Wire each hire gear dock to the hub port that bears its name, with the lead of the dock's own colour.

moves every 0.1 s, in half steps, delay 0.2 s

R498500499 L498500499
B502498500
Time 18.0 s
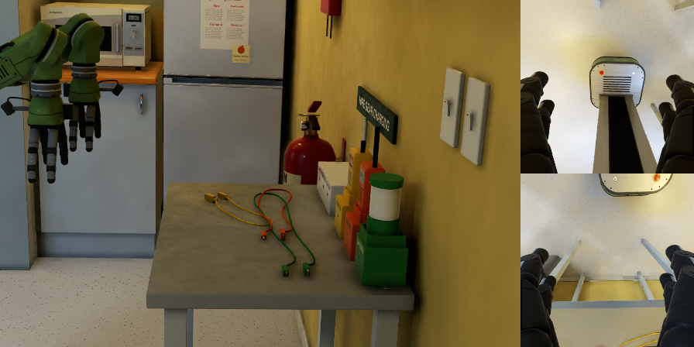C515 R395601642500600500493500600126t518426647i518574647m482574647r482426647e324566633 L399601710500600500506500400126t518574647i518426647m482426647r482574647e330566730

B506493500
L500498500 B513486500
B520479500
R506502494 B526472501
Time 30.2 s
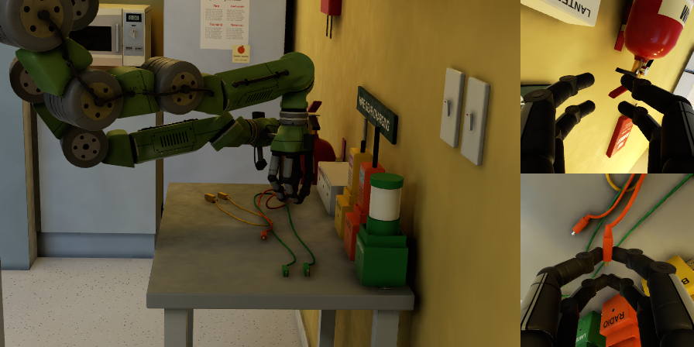C515 R521612645501599490563507577003t518491646i518510646m482504647r482496647e461550601 L523597729571509570429516569028t518522646i518478646m482478646r482522646e406591658

R501492509504480501500 L491502481540526506500
R501494504502484501500 L493498483534522505500
R503492505502484501500 L492500485532520506500
R501494504502486501500e507502504 L492502485527518507500e497524497
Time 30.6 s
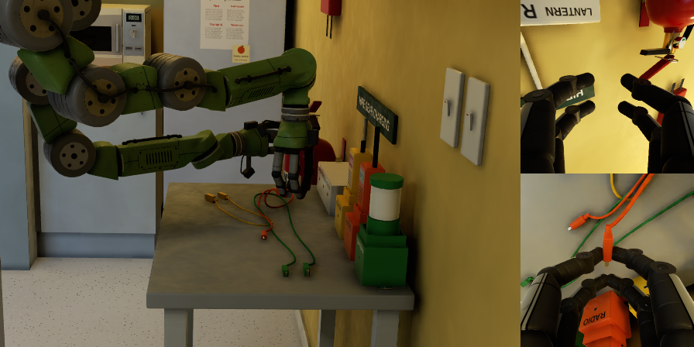C515 R522611648501600492549506587003t518491646i518510646m482504647r482496647e462548602 L522597725584493554446488583028t518522646i518478646m482478646r482522646e401598656

R501496504502488501500 L493502483523516505500
R499496504502490501500 L489500482525516502500
R499494504502490501500 L486496483525514502500
R499494504502490501500 L491500482522512503500
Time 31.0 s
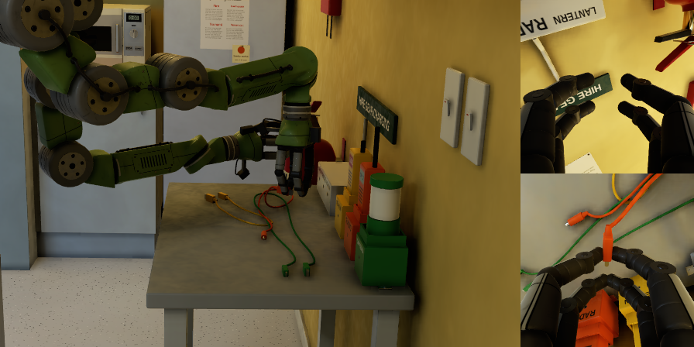C515 R523610649501600493541506591003t518491646i518510646m482504647r482496647e463548603 L522597722590488542456471585028t518522646i518478646m482478646r482522646e399601654

R501494504502486501500 L490504478526516504500
R501496509501478503500 L486506464541528504500
R502494513503472503500 L478510449554538502500
R503492516504468501500 L472512435561542500500
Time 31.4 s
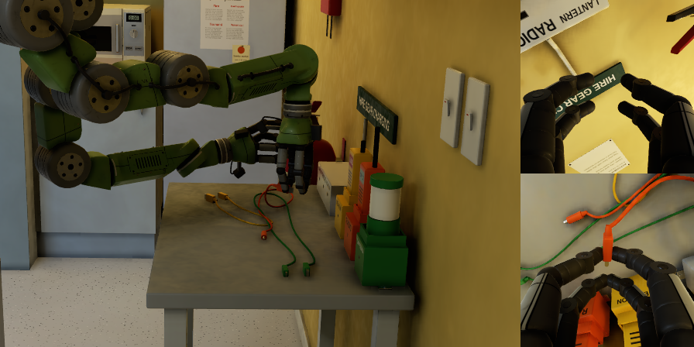C515 R523609651501600494531505595003t518491646i518510646m482504647r482496647e464546604 L520598716595483527469452582028t518522646i518478646m482478646r482522646e398601653

R504494514504468501500e510498509 L469514425565544500500e506500502
R504494514504468501500e510502509 L468518416566548498500e516504509
R504494514504468501500e510498509 L466520409565554493500e520504517
R504496514504468501500e510490509 L462524400566558491500e524504522
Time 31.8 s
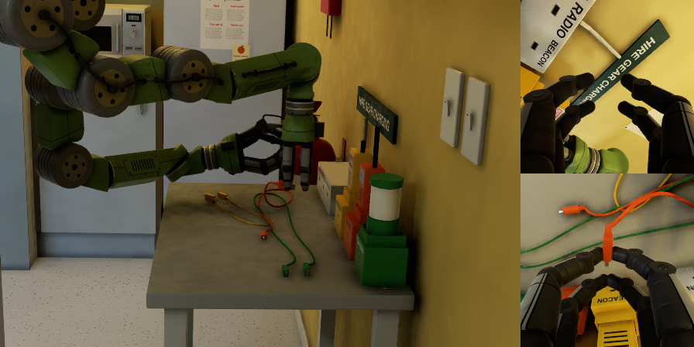C515 R524608655500600497509503600003t518491646i518510646m482504647r482496647e466545606 L514601701597480488491419558028t518522646i518478646m482478646r482522646e400601653

R504494514504472501500e508486507 L464524394564562489500e527500527
R501498509504478501500e506488506 L469526392558564489500e532500533
R500498506503484499500 L478522399547562490500e535498534
R499498502503490499500 L488516412536550492500e530498526
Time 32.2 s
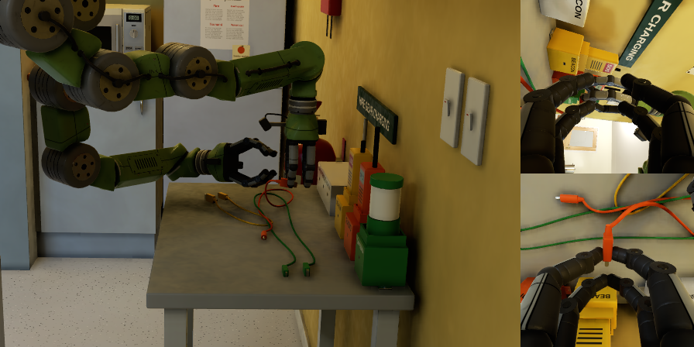C515 R525608658500600499489501599003t518491646i518510646m482504647r482496647e467543607 L507607679582490444501402519028t518522646i518478646m482478646r482522646e404602658

L499510430525536495500e524498518
R497498497500498500500 L504504453513520498500e516498509
L507500473e509500505
hold
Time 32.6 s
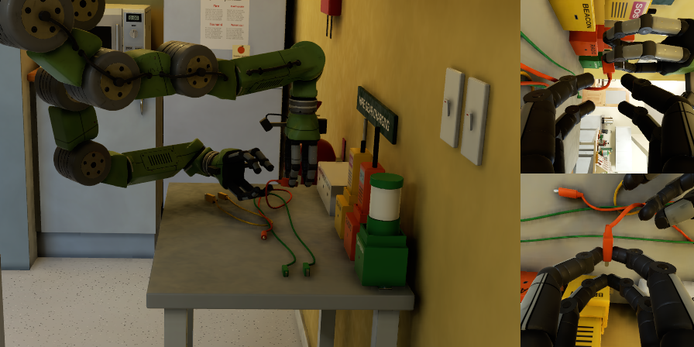C515 R526608658500600500484500599003t518491646i518510646m482504647r482496647e467543608 L506610664564500423500400500028t518522646i518478646m482478646r482522646e408602661

R497498497
L499498497
hold
L499498496499500502500t500498500i500502500m500502500r500498500
R497502497 L504498495498502506500t500494498i500508498m500508498r500492498
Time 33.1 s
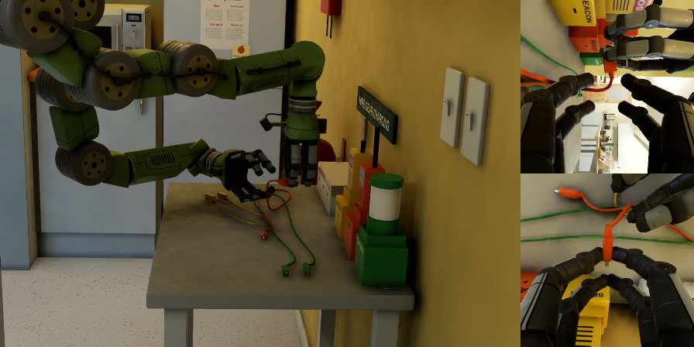C515 R526608658500600500484500599003t518491646i518510646m482504647r482496647e467543608 L507610662564500423500400500028t518522646i518478646m482478646r482522646e408602661

R497506497e502508501 L507498492496504511500t500499500i500500501m500500501r500500501
R499510497e504516501 L513500485496506518500t500496499i500506498m500506498r500494498e508500507
R499512497e504516501 L517500480496508520500t500502501i500498501m500498501r500503501e520496510
R499508497 L520500475495506515500t500501501
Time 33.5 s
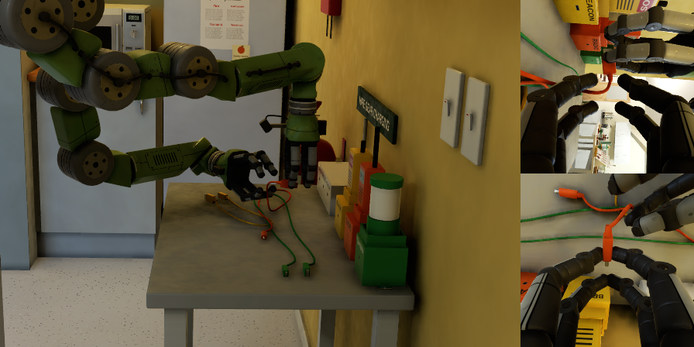C515 R526609658500600500484500599003t518491646i518510646m482504647r482496647e467544608 L508610661562502422506400502022t518519646i518481646m482481646r482518646e409602662

R497504497 L518500476497504510500
R497500497 L511500478
L507498485502500501500
hold
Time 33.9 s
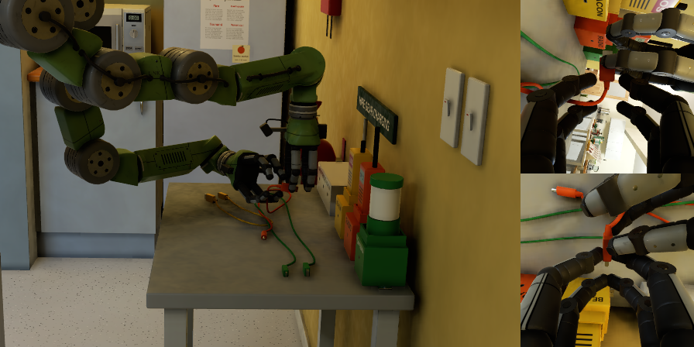C515 R526611658500600500484500599003t518491646i518510646m482504647r482496647e467546608 L512610657558506419516401504024t518520647i518480646m482480646r482520646e412601663

hold
hold
Lt500496500i500504500m500504500r500496500
Lt500495500i500505500m500505500r500495500
Lt500495500i500505500m500505500r500495500
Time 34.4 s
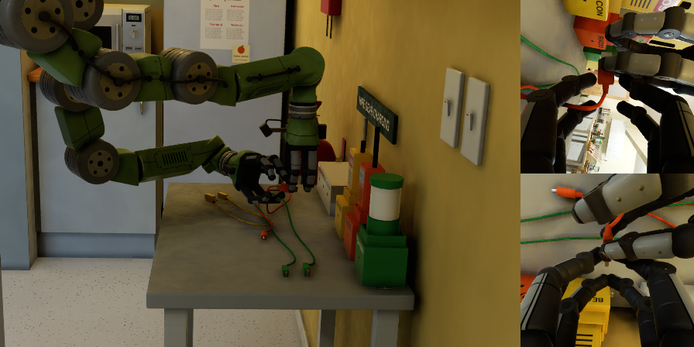C515 R526611658500600500484500599003t518491646i518510646m482504647r482496647e467546608 L513611656559506419516401504022t518519647i518481647m482481647r482520647e412601663

Rt500531480i500455464 Lt500495500i500501500m500505500r500495500
Lt500495500m500505500r500495500
Lt500500499m500505500r500495500
Lt500501499i500500499m500505500r500495500
